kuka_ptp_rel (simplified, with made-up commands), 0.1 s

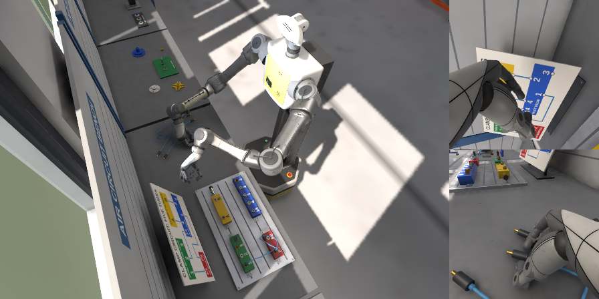R joints 37 19 -21 71 75 -81 -23, 630 -84 4, -46 30 -84, 54 84 0, 12, tips 16 31 122, 18 71 123, 7 47 80, -11 43 71. L joints 65 48 -70 97 23 -94 43, 749 305 239, 5 70 -71, -100 7 0, 14, tips 16 -29 122, 18 -73 124, 7 -47 80, -11 -43 71. Torso joints 793. Base. Camera 853 883 1406, -23 -49 -84, -91 42 0

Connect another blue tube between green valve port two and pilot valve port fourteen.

R: GRIP(7.1)
R: SET_thumb({thumb_x 0.2, thumb_y 1.5, thumb_z 0.4})
L: GRIP(14.3)
